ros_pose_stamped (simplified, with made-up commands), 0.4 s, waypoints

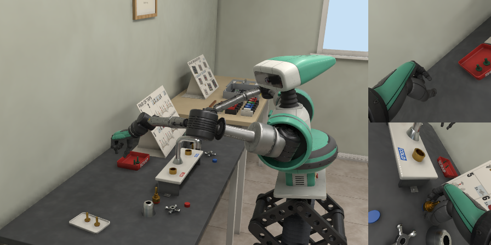R 508 -238 21, 0 0 -100, 71 71 0, 22, tips 15 27 124, 23 65 125, 7 64 125, -10 43 56, -22 42 51. L 713 135 141, 20 -3 -98, -97 14 -20, 14, tips 15 -27 125, 15 -67 126, 7 -44 72, -10 -40 65, -22 -39 59. Base. Camera -2 1510 812, 29 -90 -33, -95 -31 2
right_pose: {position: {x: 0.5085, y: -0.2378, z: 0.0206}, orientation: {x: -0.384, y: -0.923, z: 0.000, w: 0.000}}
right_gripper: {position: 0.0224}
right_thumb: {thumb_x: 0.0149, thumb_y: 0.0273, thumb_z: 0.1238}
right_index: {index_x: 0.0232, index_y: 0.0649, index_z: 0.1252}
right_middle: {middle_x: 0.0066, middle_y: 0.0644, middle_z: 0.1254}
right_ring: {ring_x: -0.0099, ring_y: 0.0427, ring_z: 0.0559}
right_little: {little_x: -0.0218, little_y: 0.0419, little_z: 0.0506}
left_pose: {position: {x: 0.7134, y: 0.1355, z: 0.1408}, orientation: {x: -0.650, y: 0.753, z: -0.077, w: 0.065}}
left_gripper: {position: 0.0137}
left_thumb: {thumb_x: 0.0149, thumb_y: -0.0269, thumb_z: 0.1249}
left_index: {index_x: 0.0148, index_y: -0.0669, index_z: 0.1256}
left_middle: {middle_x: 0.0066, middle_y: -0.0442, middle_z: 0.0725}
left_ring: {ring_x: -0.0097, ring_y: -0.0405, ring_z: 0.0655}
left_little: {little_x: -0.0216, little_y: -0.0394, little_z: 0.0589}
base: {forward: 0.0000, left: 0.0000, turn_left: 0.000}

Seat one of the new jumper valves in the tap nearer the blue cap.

right_pose: {position: {x: 0.5085, y: -0.2376, z: 0.0202}, orientation: {x: -0.384, y: -0.923, z: 0.000, w: 0.000}}
right_gripper: {position: 0.0071}
right_thumb: {thumb_x: 0.0160, thumb_y: 0.0415, thumb_z: 0.1198}
right_index: {index_x: 0.0222, index_y: 0.0567, index_z: 0.1230}
right_middle: {middle_x: 0.0067, middle_y: 0.0590, middle_z: 0.1237}
right_ring: {ring_x: -0.0102, ring_y: 0.0422, ring_z: 0.0561}
right_little: {little_x: -0.0214, little_y: 0.0417, little_z: 0.0509}
left_pose: {position: {x: 0.7034, y: 0.2917, z: 0.1172}, orientation: {x: -0.737, y: 0.674, z: -0.035, w: 0.037}}
left_gripper: {position: 0.0136}
left_thumb: {thumb_x: 0.0150, thumb_y: -0.0268, thumb_z: 0.1249}
left_index: {index_x: 0.0148, index_y: -0.0671, index_z: 0.1257}
left_middle: {middle_x: 0.0060, middle_y: -0.0431, middle_z: 0.0744}
left_ring: {ring_x: -0.0098, ring_y: -0.0404, ring_z: 0.0654}
left_little: {little_x: -0.0214, little_y: -0.0394, little_z: 0.0600}
